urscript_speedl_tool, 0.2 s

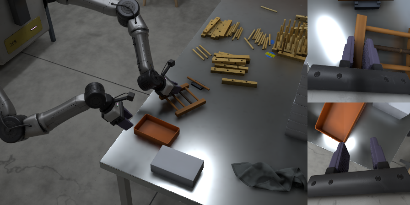R -138 1140 1072, 60 80 0, 10 -8 -99, 42. L 56 1236 1357, 65 64 41, 53 0 -85, 19. Base. Camera 1276, -2 70 72, 100 3 0

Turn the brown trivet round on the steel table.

speedl(in_tool([0.141, -0.109, 0.115, -0.10, 0.26, 0.20]), a=5) # right
rq_move(141) # right
speedl(in_tool([0.006, -0.022, 0.011, -0.51, 0.00, 0.44]), a=5) # left
rq_move(254) # left
set_base([0.000, 0.000, 0.00])
